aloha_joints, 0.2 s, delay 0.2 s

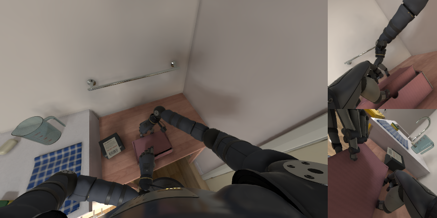R joints 37 10 -57 68 69 -66 -67, 461 43 59, 0 0 -100, -23 97 0, 26, tips 15 18 124, 15 75 125, 7 44 74, -10 40 66, -22 39 59. L joints 29 24 -117 105 -62 -96 115, 326 16 105, 68 -19 -71, -72 5 -70, 24, tips 15 -20 124, 15 -75 125, 6 -44 74, -10 -40 66, -21 -39 60. Torso joints 858. Base. Head -10 52. Camera 124 -13 763, 61 -11 -79, -17 -98 0
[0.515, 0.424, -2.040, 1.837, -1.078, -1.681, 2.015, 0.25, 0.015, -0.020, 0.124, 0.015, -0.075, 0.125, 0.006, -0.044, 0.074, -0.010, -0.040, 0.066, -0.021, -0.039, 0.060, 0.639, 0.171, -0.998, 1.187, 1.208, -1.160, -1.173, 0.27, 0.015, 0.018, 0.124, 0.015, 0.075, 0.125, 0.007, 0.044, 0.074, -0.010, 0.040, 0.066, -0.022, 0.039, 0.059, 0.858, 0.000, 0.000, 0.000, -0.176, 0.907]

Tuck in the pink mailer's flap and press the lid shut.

[0.435, 0.369, -1.923, 1.839, -0.983, -1.754, 1.847, 0.20, 0.011, -0.025, 0.123, 0.015, -0.075, 0.125, 0.006, -0.043, 0.074, -0.010, -0.040, 0.065, -0.021, -0.039, 0.060, 0.644, 0.166, -0.999, 1.178, 1.213, -1.167, -1.180, 0.27, 0.019, 0.018, 0.125, 0.017, 0.074, 0.125, 0.006, 0.044, 0.074, -0.010, 0.040, 0.066, -0.021, 0.039, 0.058, 0.858, 0.000, 0.000, 0.000, -0.176, 0.907]
